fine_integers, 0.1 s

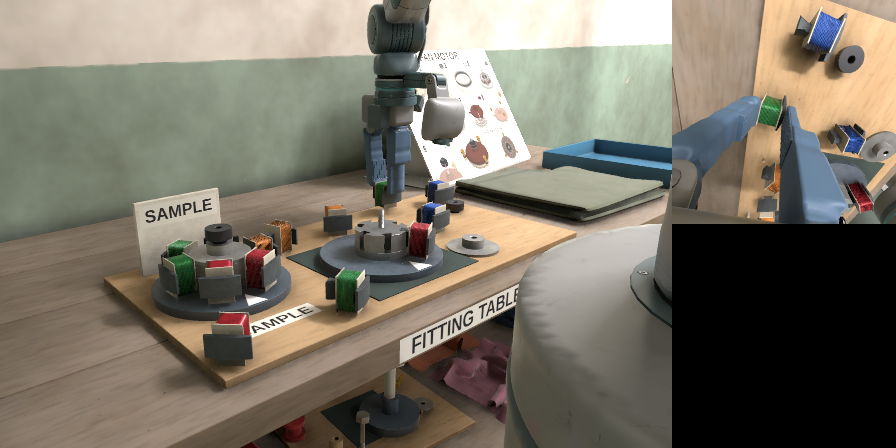R 658 -312 59, -1 1 -100, -100 3 1, 30. Camera -17 343 292, 75 -59 -31, -62 -78 -1
65844,-31167,5862,21842,-22530,-227,3033

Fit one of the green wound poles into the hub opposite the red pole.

65618,-30384,9498,20736,-23551,-117,2054
